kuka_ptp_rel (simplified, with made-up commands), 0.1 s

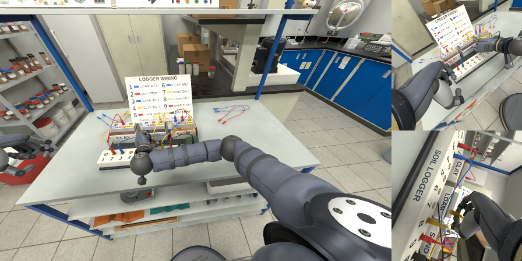R joints 63 11 -85 97 -8 -91 14, 609 -16 117, 63 -66 -42, 73 68 2, 0, tips 18 36 106, 19 56 107, 7 45 62, -10 43 56, -22 42 51. L joints 98 76 -88 102 115 -63 0, 499 298 243, -17 -30 -94, -86 51 -1, 14, tips 17 -27 107, 17 -68 108, 6 -43 74, -10 -41 66, -21 -39 60. Torso joints 711. Base. Head -22 42. Camera 127 -32 569, 69 -28 -67, -38 -92 0

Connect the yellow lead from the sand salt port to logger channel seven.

R: PTP_REL {A1 -0.58, A2 -0.43, A3 -2.11, A4 -1.30, A5 -3.39, A6 -0.04, A7 1.00}
